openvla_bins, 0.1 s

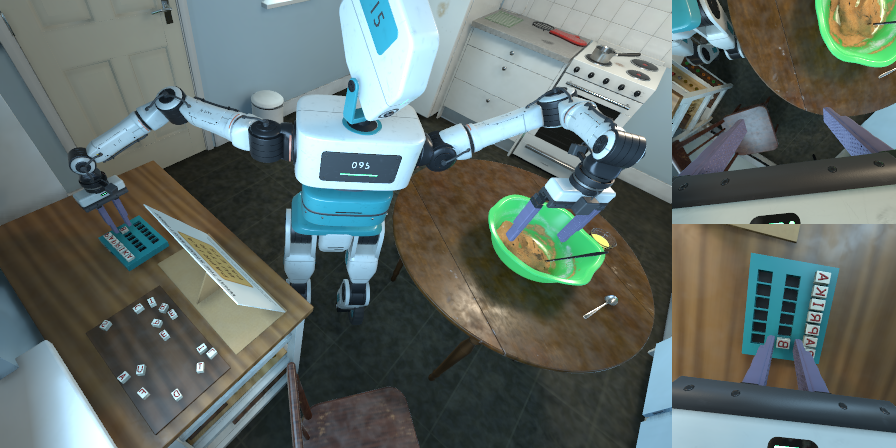R -721 5 1126, -3 70 71, -62 55 -57, 32. L 492 27 817, -12 64 75, 99 2 14, 128. Base. Camera 1003, 12 -64 -75

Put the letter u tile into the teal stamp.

133 134 120 129 125 124 63 128 128 128 128 128 128 255 128 128 128
